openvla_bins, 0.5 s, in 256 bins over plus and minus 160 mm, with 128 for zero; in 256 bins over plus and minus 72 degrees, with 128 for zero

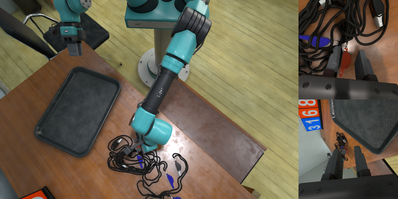R -322 -204 723, 1 94 34, 7 -34 94, 26. L -43 206 748, -41 47 78, -36 -87 34, 31. Camera 907, -6 -33 -94

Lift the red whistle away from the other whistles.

128 128 128 128 128 128 70 128 128 128 128 128 128 1
